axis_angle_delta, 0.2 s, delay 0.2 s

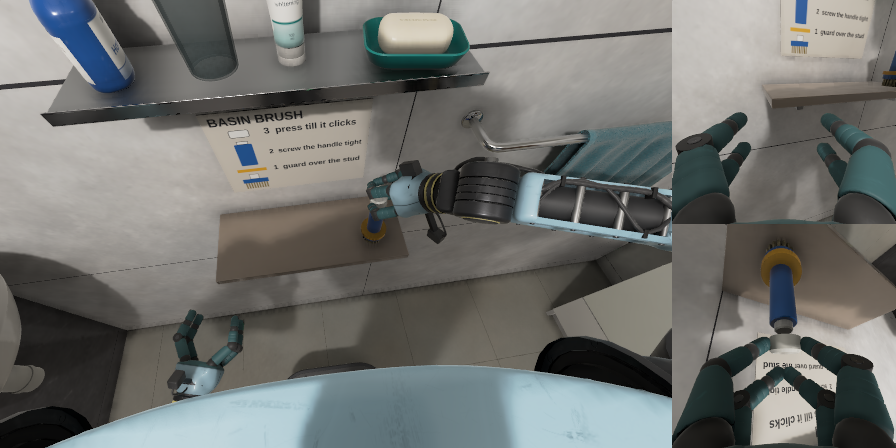R 440 -130 1063, 59 40 -70, -53 85 4, 28, tips 19 -20 131, 19 24 131, -19 6 130, -19 -6 130. L 280 228 877, 97 -24 0, -24 -97 0, 76, tips 19 46 131, 19 -46 132, -19 -46 131, -19 46 131. Base. Camera 118 -8 1504, 51 -6 -86, -12 -99 0

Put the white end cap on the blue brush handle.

right position: -0.4 -0.1 0.1; rotation: 0.34 -0.45 0.83 18.1; gripper: 1.2; thumb: 0.0 0.9 -0.2; index: 0.1 -1.4 -0.4; middle: 0.0 -1.2 -0.6; ring: 0.0 1.2 -0.6
left position: 0.0 0.0 0.0; rotation: -0.83 0.44 0.34 0.1; gripper: 7.6; thumb: 0.0 0.0 0.0; index: 0.0 0.0 0.0; middle: 0.0 0.0 0.0; ring: 0.0 0.1 0.0
base: 0.0 0.0 0.0
